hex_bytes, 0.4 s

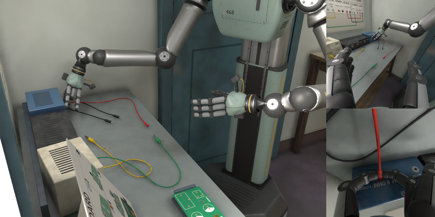R -435 650 1321, -37 85 -38, 47 -18 -86, 4, tips 0 -13 129, 23 101 130, 0 9 131, -23 96 135. L 147 483 1015, -84 17 52, 53 0 85, 126, tips 0 76 145, 23 -74 147, 0 -74 147, -23 -74 147. Base. Camera 691, 0 45 89, 100 0 0

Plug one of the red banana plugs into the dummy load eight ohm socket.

8087FC7FB59E7E1946FFF8008008008008008008008008008008397DF8007FF805800800800000800800800800800800800800800800800800800800800
